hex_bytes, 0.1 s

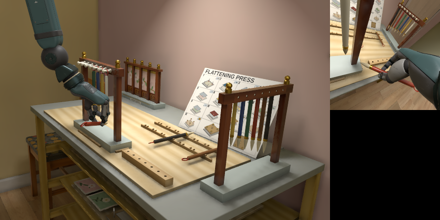R -198 319 937, 2 98 17, 98 1 -21, 1, tips 16 36 124, 16 59 125, 6 45 63. Base. Camera 462, 1 28 96, 100 -5 0

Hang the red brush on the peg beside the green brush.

8737917EB7977646BAFFF800800800800800800800800800800800800
